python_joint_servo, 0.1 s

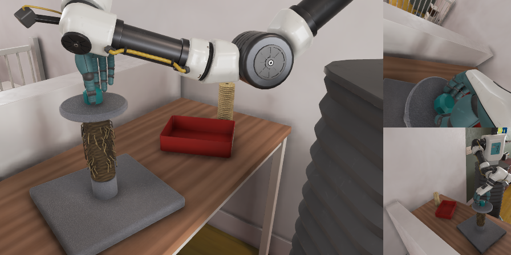R joints 45 -9 62 -44 -100 75, 586 -256 299, 0 1 -100, 17 -99 0, 47, tips 15 16 124, 21 78 126, 4 78 125, -12 78 122, -28 80 109. Torso joints 437. Base. Camera 455 419 536, -12 -89 -44, -99 12 1
arm.servo_j([0.783, -0.153, 1.087, -0.765, -1.750, 1.315])
arm.gripper.move(0.047)
arm.move_thumb(0.015, 0.016, 0.124)
arm.move_index(0.021, 0.078, 0.126)
arm.move_middle(0.004, 0.078, 0.125)
arm.move_ring(-0.012, 0.078, 0.122)
arm.move_little(-0.028, 0.080, 0.109)
torso.move(0.437)
base.move(0.000, 0.000, 0.000)

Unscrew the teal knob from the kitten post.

arm.servo_j([0.946, -0.144, 0.780, -0.731, -1.898, 1.744])
arm.gripper.move(0.031)
arm.move_thumb(0.015, 0.021, 0.124)
arm.move_index(0.021, 0.067, 0.126)
arm.move_middle(0.004, 0.067, 0.125)
arm.move_ring(-0.012, 0.068, 0.122)
arm.move_little(-0.028, 0.069, 0.109)
base.move(0.000, 0.000, 0.001)
